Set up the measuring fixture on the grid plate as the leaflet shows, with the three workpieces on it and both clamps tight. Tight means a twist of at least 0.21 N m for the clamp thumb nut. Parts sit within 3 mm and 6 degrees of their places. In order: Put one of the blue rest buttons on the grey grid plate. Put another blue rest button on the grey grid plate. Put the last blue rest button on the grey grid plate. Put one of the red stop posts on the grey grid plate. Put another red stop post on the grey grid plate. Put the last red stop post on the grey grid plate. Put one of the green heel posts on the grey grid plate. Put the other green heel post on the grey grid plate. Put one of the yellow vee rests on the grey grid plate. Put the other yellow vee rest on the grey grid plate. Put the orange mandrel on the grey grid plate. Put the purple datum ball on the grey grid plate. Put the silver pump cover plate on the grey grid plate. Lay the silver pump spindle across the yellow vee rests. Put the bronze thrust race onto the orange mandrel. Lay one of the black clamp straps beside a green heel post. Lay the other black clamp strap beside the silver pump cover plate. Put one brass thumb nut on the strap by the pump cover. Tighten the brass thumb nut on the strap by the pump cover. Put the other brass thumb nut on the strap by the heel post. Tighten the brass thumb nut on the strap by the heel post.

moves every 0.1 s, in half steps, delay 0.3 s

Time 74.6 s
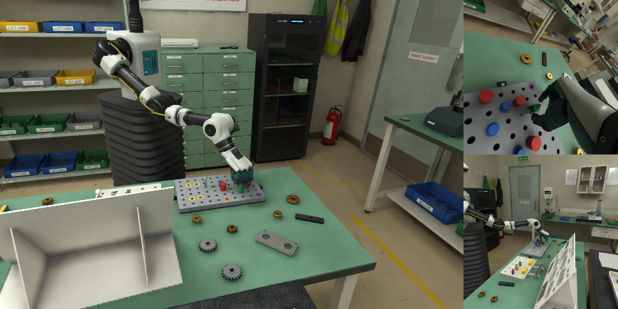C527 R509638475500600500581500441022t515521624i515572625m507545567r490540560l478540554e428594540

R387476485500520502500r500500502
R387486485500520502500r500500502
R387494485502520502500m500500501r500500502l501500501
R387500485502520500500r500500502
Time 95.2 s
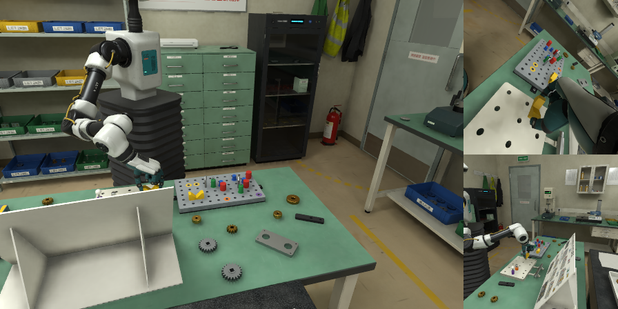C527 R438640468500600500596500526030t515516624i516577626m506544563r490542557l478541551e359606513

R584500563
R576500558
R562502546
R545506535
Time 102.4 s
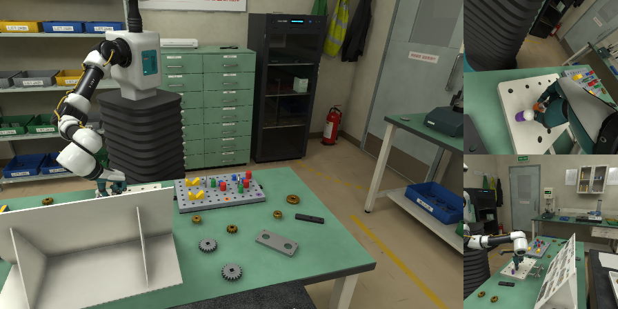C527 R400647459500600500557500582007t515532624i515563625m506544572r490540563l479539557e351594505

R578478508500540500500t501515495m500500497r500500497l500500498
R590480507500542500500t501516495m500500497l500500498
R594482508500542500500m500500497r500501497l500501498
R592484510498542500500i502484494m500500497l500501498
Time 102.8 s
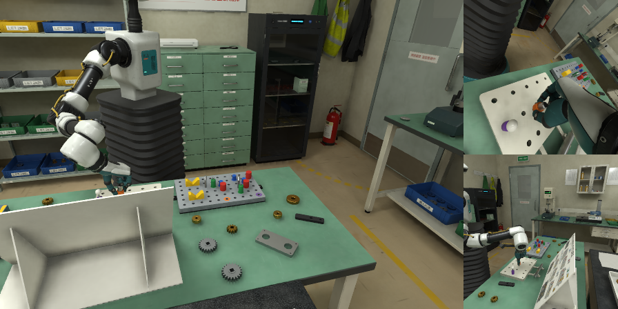C527 R410641459499600500573500568007t515532624i516562625m506544568r490540560l479539554e351595506

R590484509498540498500
R590484509498540498500m500501498r499501499l500501499
R592486508498540500500
R592488510498542500500
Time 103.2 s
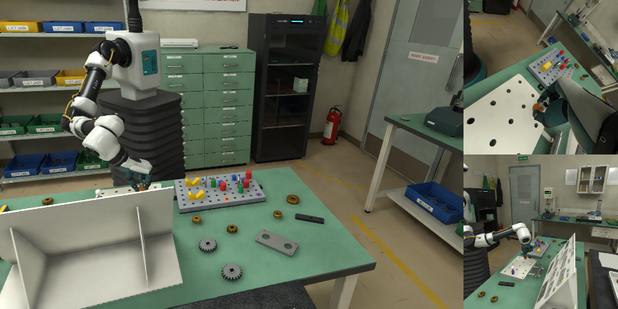C527 R431638461500600500591500541006t515532624i516562625m507544564r490541557l479541552e360600508

R592488510500542500500r500502499
R592490508498540500500
R590492507498540500500
R592492510498540500500
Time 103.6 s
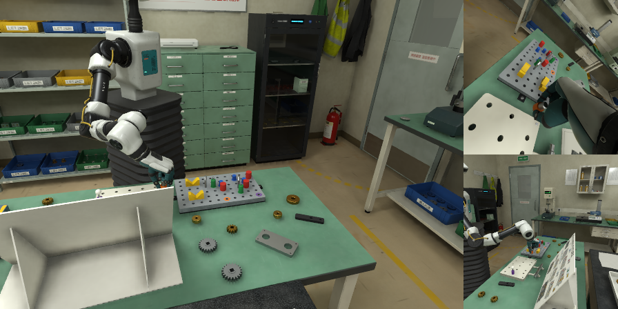C527 R448637461500600501599500516007t515532624i516562625m507545563r490542556l478541551e375606514

R592494510498542500500
R592496510498542500500
R592500510498542500500
R592502508498540500500
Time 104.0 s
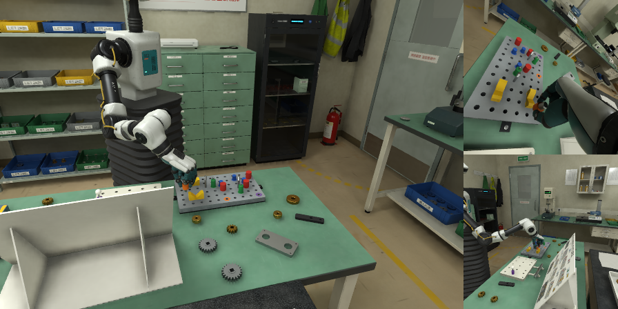C527 R467636462500600501599500487007t515532624i516562625m507545563r490543556l478541551e393608522

R590506507498540500500
R582512508498542502500
R570518508498542502500
R553524508498540500500
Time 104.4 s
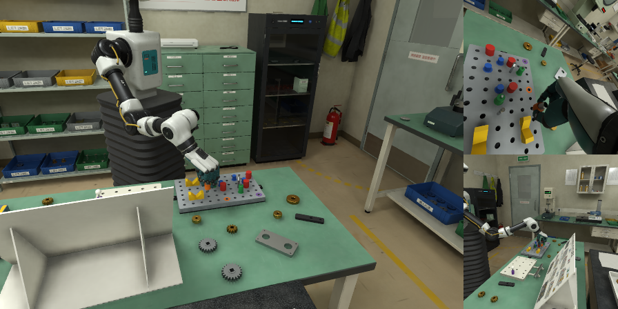C527 R488637464500600501590500456007t515532624i516562625m507545563r490543556l478541551e411604529

R532526505498540500500
R514522502498532500500
hold
R500500502
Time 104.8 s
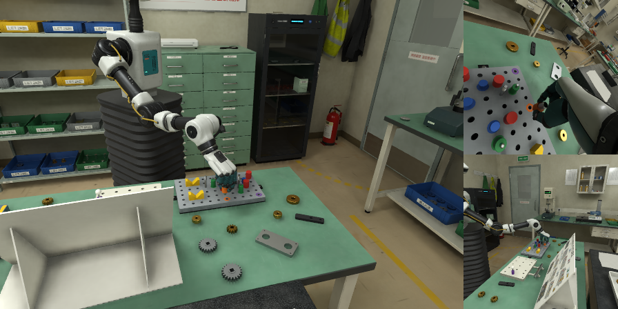C527 R497642464500600501576501435007t515532624i516562625m507545563r490543556l478541551e421598535

hold
hold
hold
hold
R497498504
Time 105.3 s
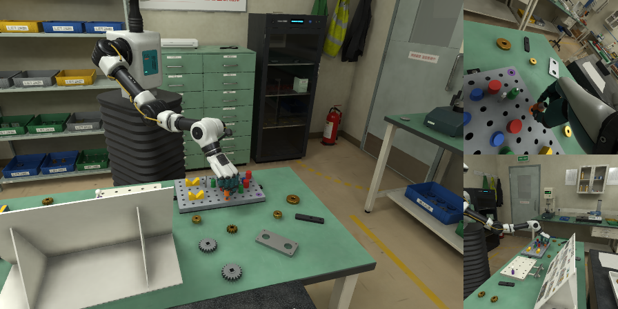C527 R498643464500600500571500430007t515532624i516562625m507545563r490543556l478541551e422598536

R497498504500502500500
hold
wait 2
R499500504
R499504504
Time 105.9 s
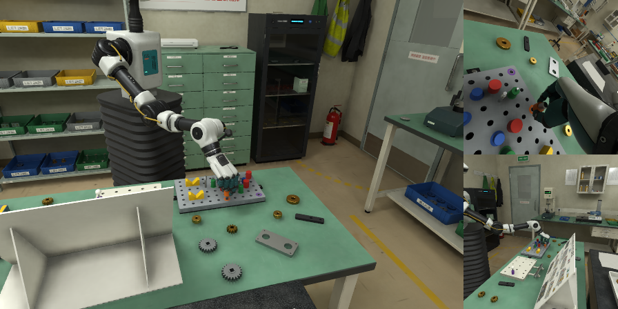C527 R498644464500600500571500429007t515532624i516562625m507545563r490543556l478541551e422598536

R499506504
R499504504
R499504504
R499506504t503516495
R500506502
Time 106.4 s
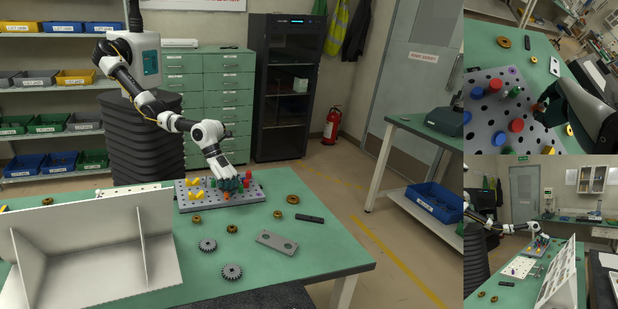C527 R498645465500600500571500429007t515532624i516562625m507545563r490543556l478541551e422598536

R500506502
R500506502
R499504504
hold
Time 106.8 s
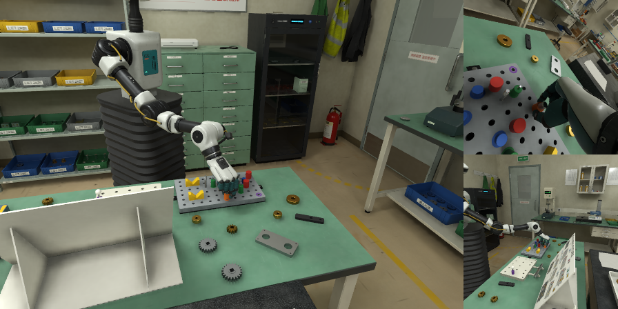C527 R498647465500600500571500429007t516532624i516562625m507545563r490543556l478541551e422598536

hold
Rt501508498i501492498
R499496504t500499500i500499500
R497494504t500498500i500502500
R498490502t500496500i500504500
R500474502t500491500i500509500m500500502r500499502l500499502
R500454502i500509500m500500506r500497503l500499504
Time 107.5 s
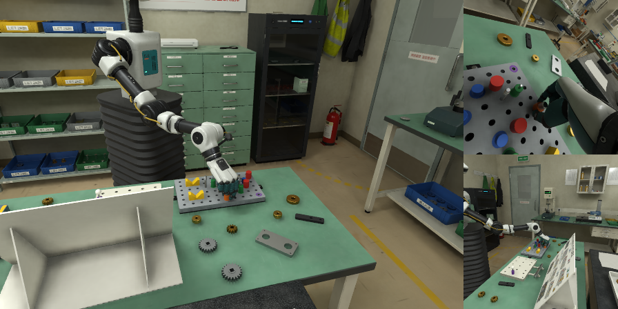C527 R498648465500600500571500429009t516530624i516564625m507545563r490543556l478541551e422598536

R499446504i499505500r500499505l500499503
R493448503500502500500t499498500m500500506r500499503l501499505
R470460500502516498500m500499505r500500502
R440472495503530496500m500499504r500500502l501499504
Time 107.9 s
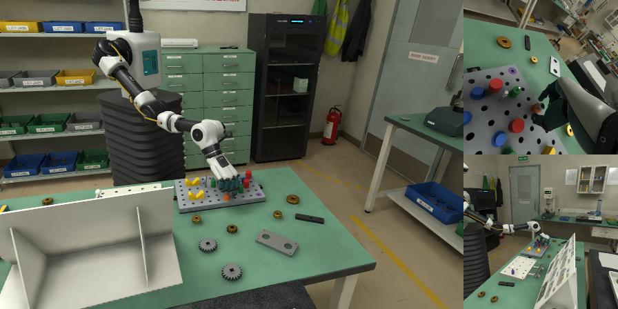C527 R498642465500600500571500429022t516522624i516573625m507544567r490541559l478540554e422598536

R412484493505538497500r500500502l500500502
R398486491503540494500m500500501r500500502
R392490492503540494500r500500502
R392490492503540494500r500500502
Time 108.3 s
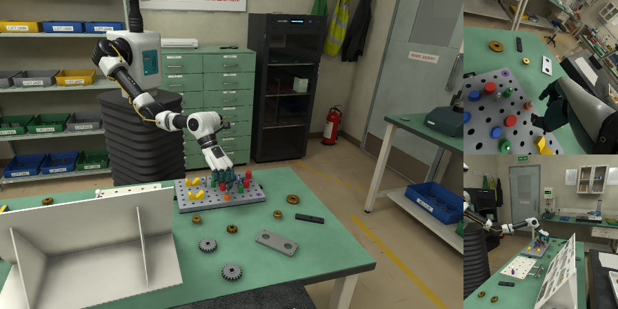C527 R490636464502600501560500420023t515521624i515573625m507543573r490541562l479539559e416605538

R392492492503542494500r500500502
R390492492503542496500
R392494492503540496500
R392494492501540494500
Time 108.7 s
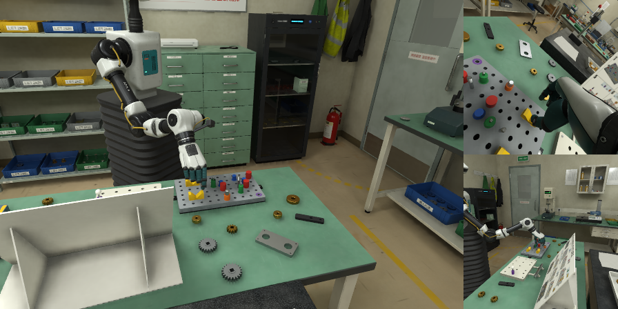C527 R466634462508600502532499405023t515521624i515573625m507543574r490541565l478539559e402615539

R392496492501540494500
R390496494501542494500
R392494494501542494500
R394496494499540494500
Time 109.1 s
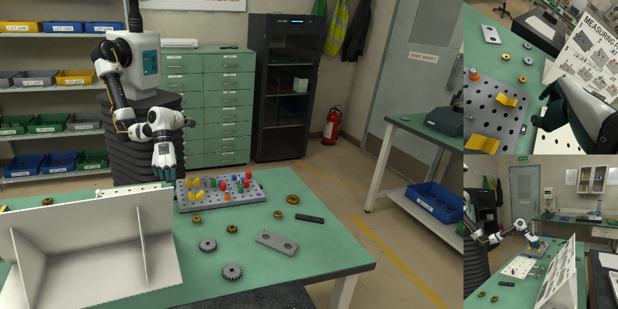C527 R447634460512599500508499400023t515521624i515573625m507543574r490541566l478539559e386620537

R394496492499538494500
R392498492499540496500
R392498494499542496500
R396498494499540496500
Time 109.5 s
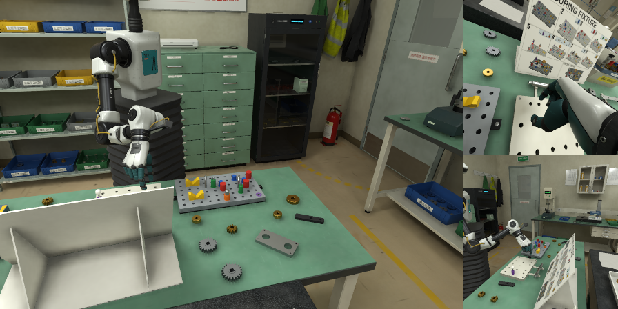C527 R425633459517599496479500402023t515521624i515573625m507543574r490541566l478539559e365621533

R400498495497540493500
R408500494497540495500
R426504497497540495500
R446506498497538495500
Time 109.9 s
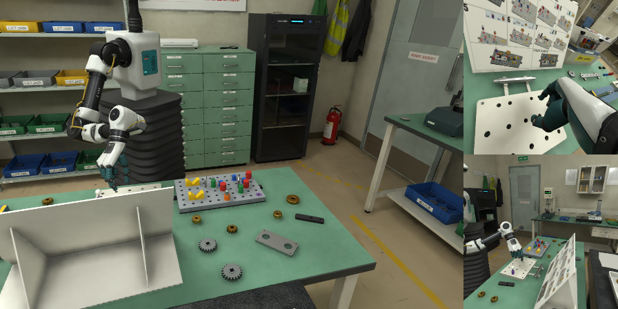C527 R401634457519598489450500414023t515521624i515573625m507543574r490541566l478539559e339611526

R472510500498526498500
R492512501
R502510502
hold
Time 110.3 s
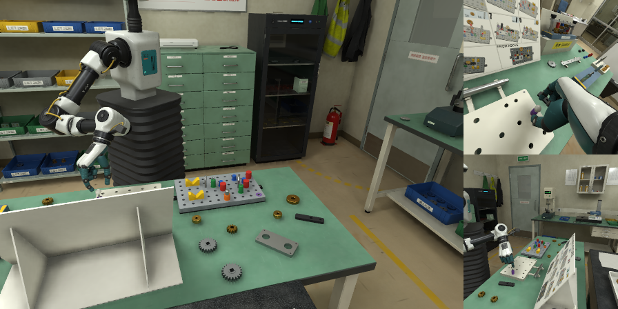C527 R389635456519597482431500428023t515521624i515573625m507543574r490541566l478539559e328602523

R502500500
hold
hold
hold
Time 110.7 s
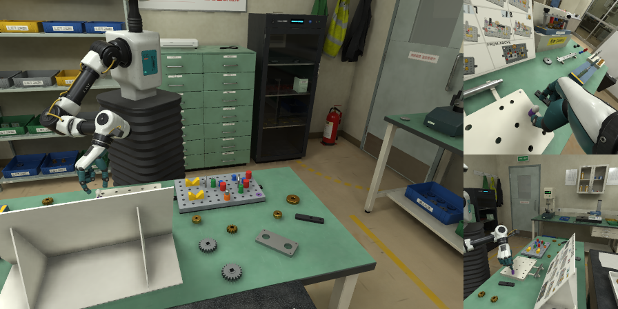C527 R388637456518597482430500429023t515521624i515573625m507543574r490541566l478539559e329604524

hold
hold
R504496501
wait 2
R502498502
hold
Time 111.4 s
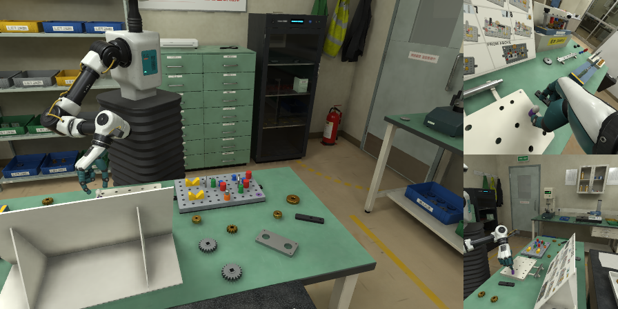C527 R389637456518597482430500429023t515521624i515573625m507543574r490541566l478539559e330604524

hold
R501528504t500505500i500495500
R499554504
R502554502t500505500i500494500
R504530501498500500500t500504500i500494500
R504512501t500504500i500494500
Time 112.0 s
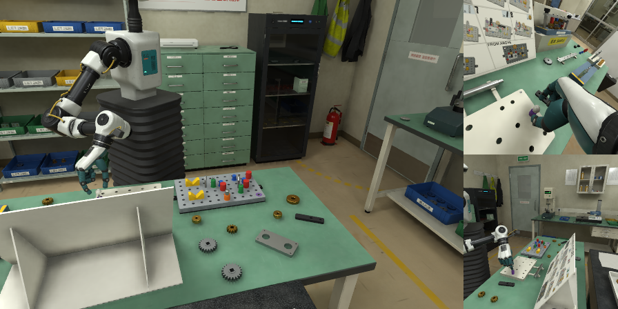C527 R389641456518597482430500429019t515523624i515571626m507543574r490541566l478539559e332608528

Rt500504500i501494500
Rt500504500i501494500
Rt500504500i501494500
Rt500502500i500499500
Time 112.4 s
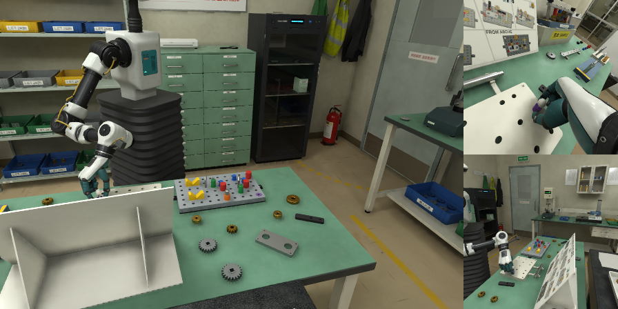C527 R389647456518597482430500429010t515529624i515564626m507543574r490541566l478539559e334611531

Rt501506498i501493497
Rt501512496i502487495m500500497r500500497l501500498
R502488500t502517494i503483493
R502472500m500500497r500500497l501500497
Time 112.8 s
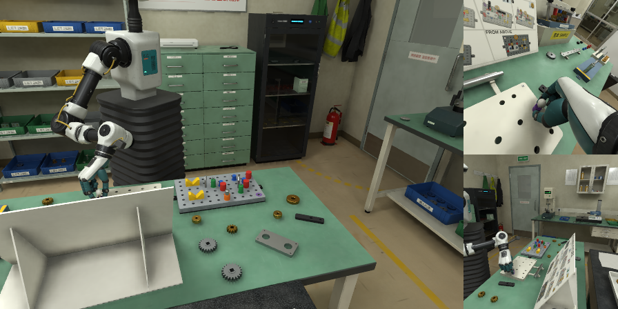C527 R389647456518597482430500429007t515531625i516561626m507544574r490541566l478539559e334611531

R502458500t501516495m500500497r500500497
R502454502i502484494m500500497l501500498
R502458502m500500497r500500497l500500498
R502464502
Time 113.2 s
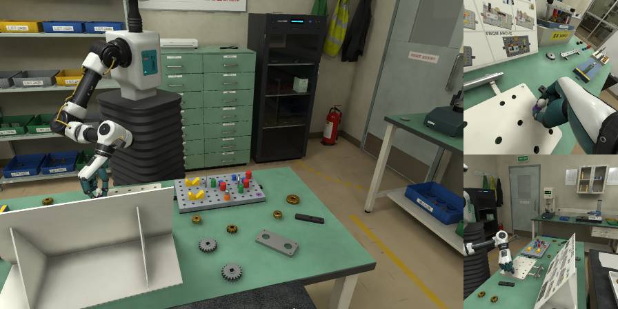C527 R389644456518597482430500429004t515532624i517559625m507544570r490541562l479539557e332609529

R502476502m500500497r500501497l500500498
R502486502
Rm500500497r500501498l500501498
hold
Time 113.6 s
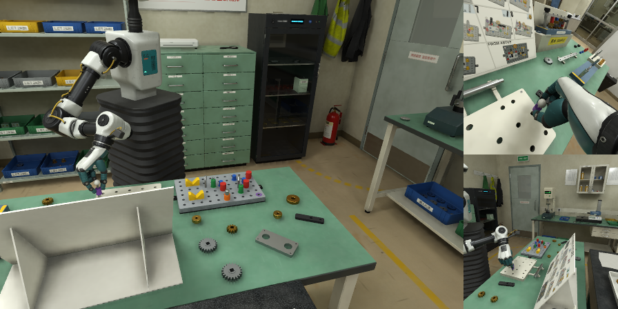C527 R389637456518597481430500429005t515532624i516559625m507544567r490541559l479539554e330604524

hold
Rm500501499r499501499l500501499 B502501500
B506503502
B513506504
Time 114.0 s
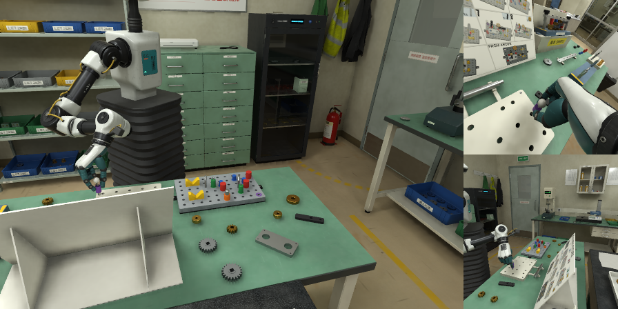C527 R389636456518597482430500429005t515532624i516559625m507544564r490542557l478540552e330604524

B520510506
B527514508
B533517510
R506498501 B539519512
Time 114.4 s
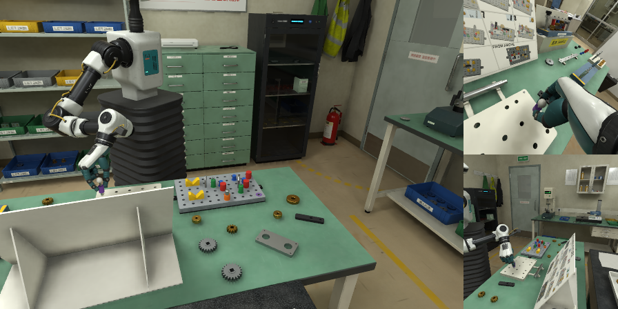C527 R397636455519597482430500428005t515532624i516559625m507545563r490542556l478541551e336604523

B545522513
B547524514
B550526515
B553527516
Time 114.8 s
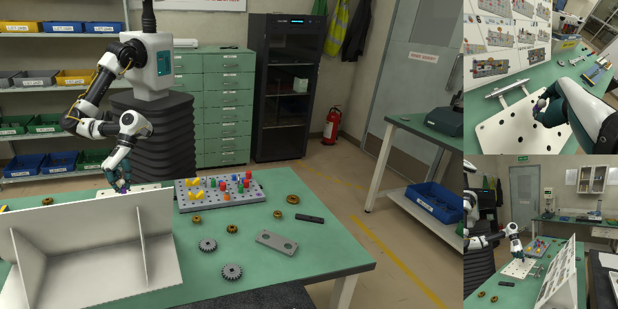C527 R418636453519597482433500426005t515532624i516559625m507545563r490542556l478541551e356604519

B555528517
B555528517
B555528516
B551526515
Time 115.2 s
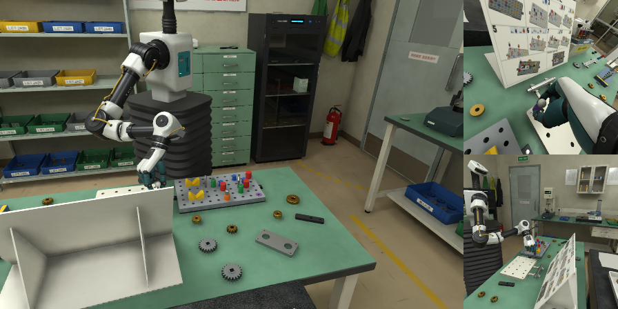C527 R449636451520597483436500423005t515532624i516559625m507545563r490542556l478541551e384604514

B549525515
B546523514
B542521513
B537518511
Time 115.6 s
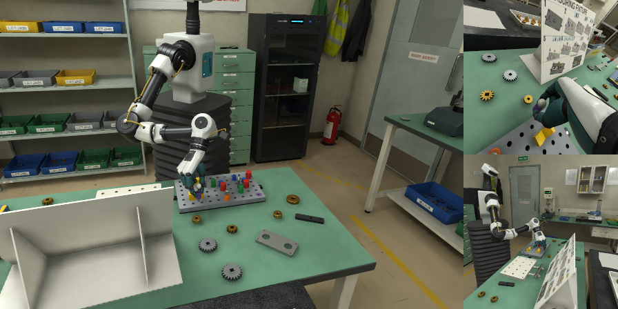C527 R481636450520597484440500420005t515532624i516559625m507545563r490542556l478541551e413604510

B531515509
B524512507
B517509505
B510505503
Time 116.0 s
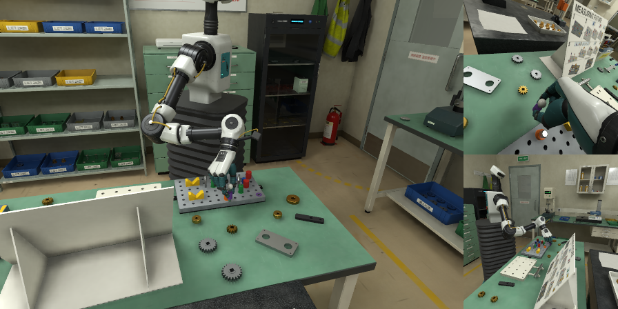C527 R504636451521597485442500418005t515532624i516559625m507545563r490542556l478541551e433604508

hold
hold
hold
hold
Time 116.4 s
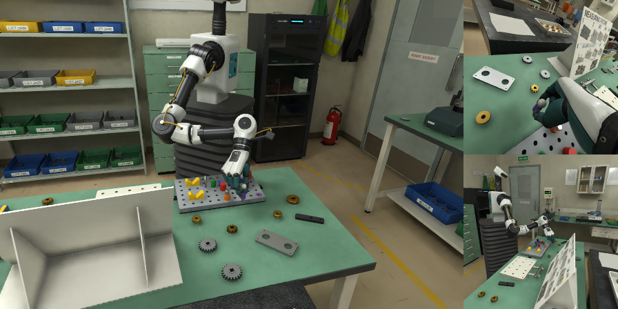C527 R511636451521597485443500418005t515532624i516559625m507545563r490542556l478541551e439603508

hold
R519496523500496500500
R534496544500490500500
R549498564500488500500
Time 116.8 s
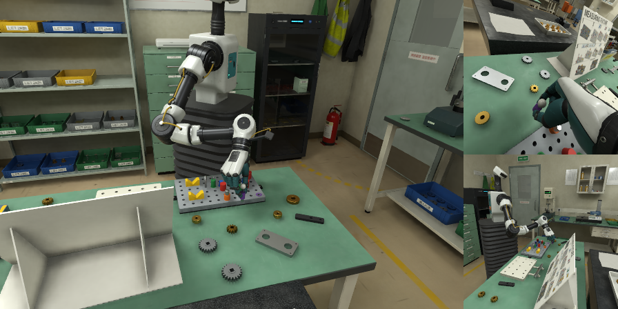C527 R510636451521597485443500418005t515532624i516559625m507545563r490542556l478541551e440604508

R556502573500488500500
R556508571500488500500
R549516564500488500500
R534522544500488500500
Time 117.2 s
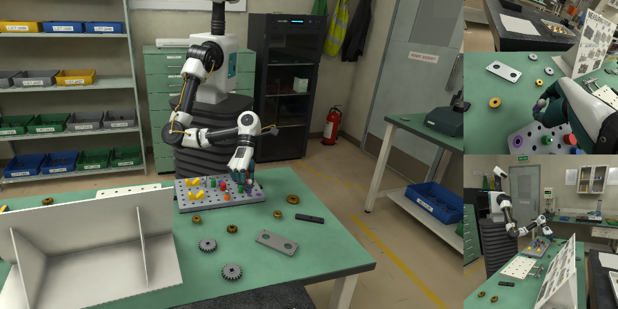C527 R518636462522597487449500414005t515532624i516559625m507545563r490542556l478541551e452618522

R520524525500488500500
R506518511
R501506504
Rt502517495i503485495r500501499
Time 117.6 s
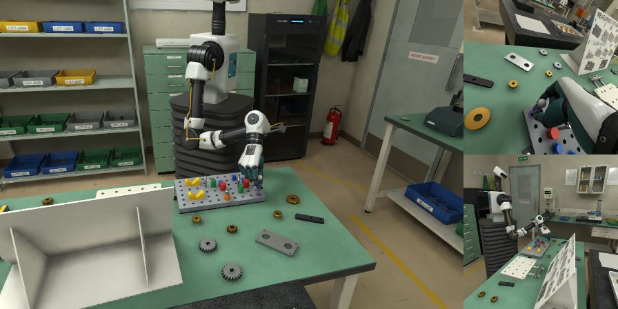C527 R526641472523597489457500410005t515532624i516559625m507545563r490542556l478541551e461626536

hold
hold
R500498502
R500502502t502515495i502483494
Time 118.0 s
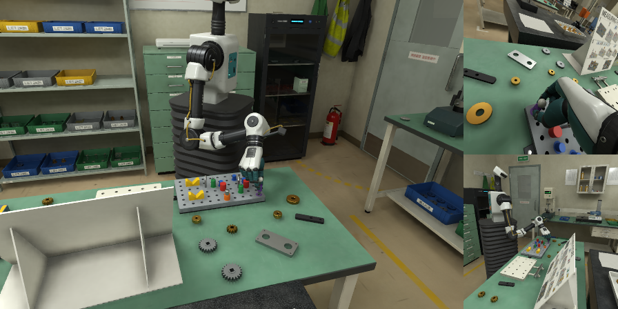C527 R526642472523597489458500409005t515533624i517560626m507545563r490543556l478541551e461626537

R498506502
R499508504
R500506502
R502506502
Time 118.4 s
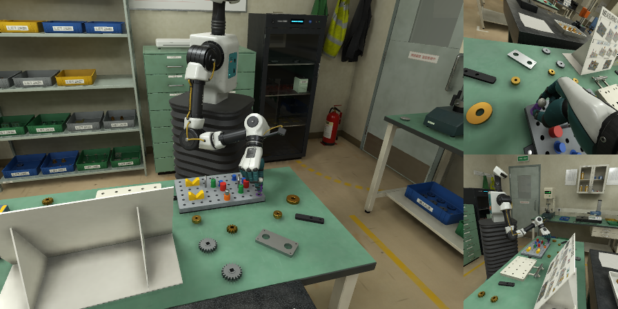C527 R526643472523597489458500409005t515533624i517560626m507545563r490543556l478541551e460626537

R500506502
R500508502
R500508502
R502506502
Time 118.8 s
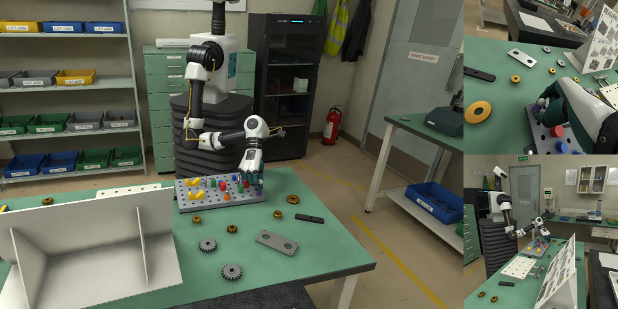C527 R526645472523597489458500409005t515533624i517560626m507545563r490543556l478541551e460626538

R502504502
hold
hold
hold
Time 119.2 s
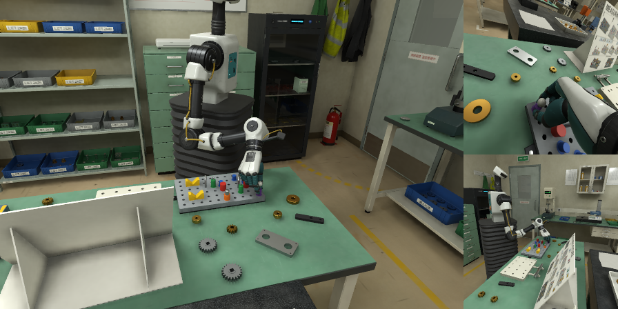C527 R526646472523597489458500409005t515533624i517560626m507545563r490543556l478541551e460626539

Rt502512496i501487495
R502496502t501504499i500496499
R502492502t500499500i500501500
R502488502t500497500i500503500
R500474500t500495500i500505500
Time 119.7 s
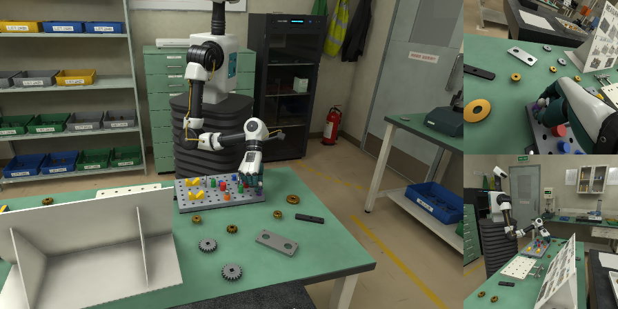C527 R526646472523597489458500409005t515532624i517560626m507545563r490543556l478541551e460626539

R500456502t500494500i499507500m500499505r500498504l500499502
R500432502t500497500i499505500m500498507r500499504l501498505
R502424502i499502499m499499507r500498507l501498505
R502444502m499500506r500500504l500500502
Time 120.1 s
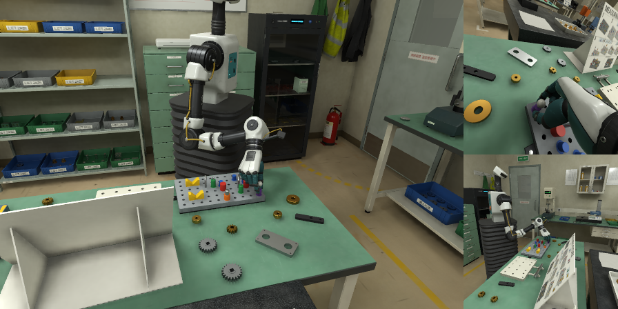C527 R526642472523597489458500409013t515527624i517566626m507544564r490542557l478541552e460626537

Rm500500502r500500503l500500502
Rm500500502r500500502
Rm500500502r500500502
Rr500500502l501500502
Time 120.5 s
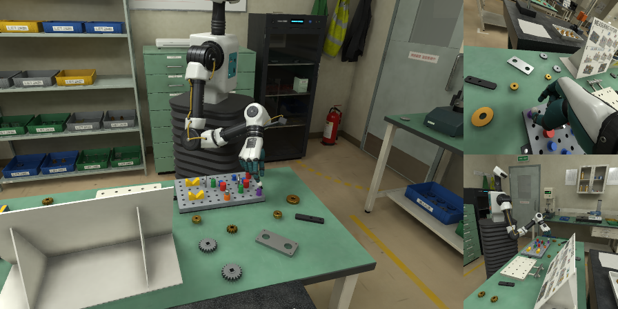C527 R526632472523597489458500409015t515526624i516568625m506543572r490541563l478540556e463625532

Rt500499501i499501501m500501502
Rt500491502i500510502m499500511l500500501
Rt500478502i503522502m498514535
Rt500469499i507530499m499537546r500499500
Rt500472497i505522498m499558535r500499501
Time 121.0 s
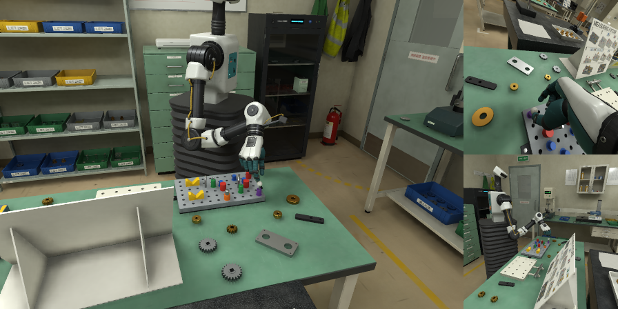C527 R526632472523597489458500409019t515523625i515572626m506543578r490541565l479539559e463625532

Ri505515497m502543514l501500501
Rm502527501
hold
Rm500505500
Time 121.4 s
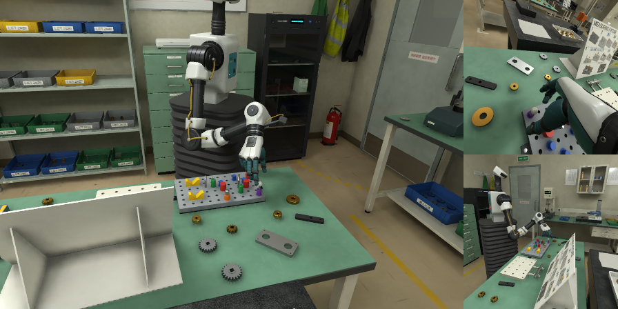C527 R526632472523597489458500409089t515492624i521601626m505590626r490540566l478539559e463625532

hold
hold
R506498471501502504500t500515501i500488501m500488500
R511500437503504509500
R514500407504504511500t500507501i500489500m500488500
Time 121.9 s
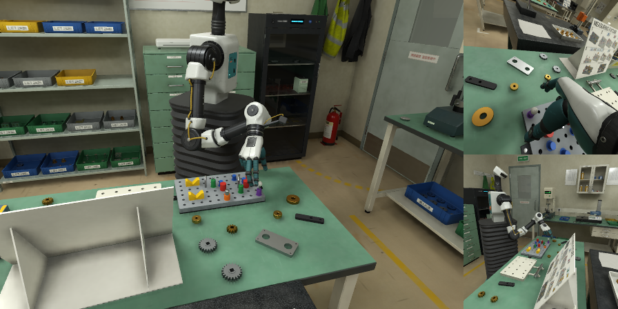C527 R526632472523597489458500409096t515488623i524606624m506606625r490540566l479539560e463625532

R516504393504506511500t500503500m500495500
R517504389504506511500t500505500i500499500m500499500r500500499
R516506391504506511500t500511500i500498501m500498500r500500498l500500498
R516510391504506511500t499500500i500499500m500499500r500500499l500500499
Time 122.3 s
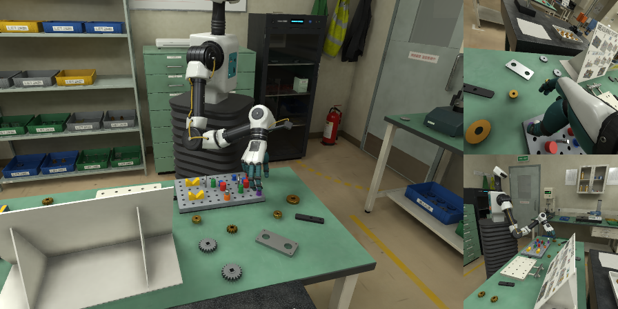C527 R528633458517598492455500410077t515500625i523592625m506593625r490540566l479539560e468618519

R516516391504506511500t500497500r500500501l500500501
R515524401504504511500t500495500r500500501l500500501
R513530415503504509500
R511536437503506509500
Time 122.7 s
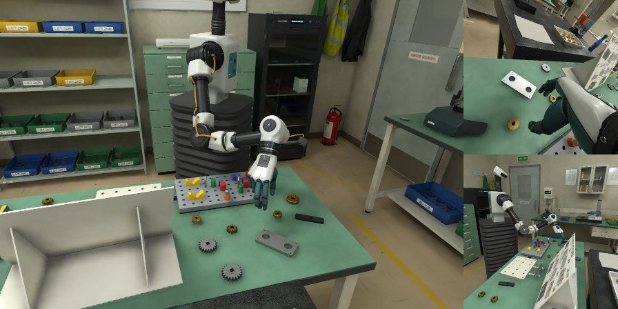C527 R531636432508600496451501413071t515505625i523590626m506591625r490540566l479539559e481610509

R508540459502506510500
R505534481
R503524496499500504500
R499512504
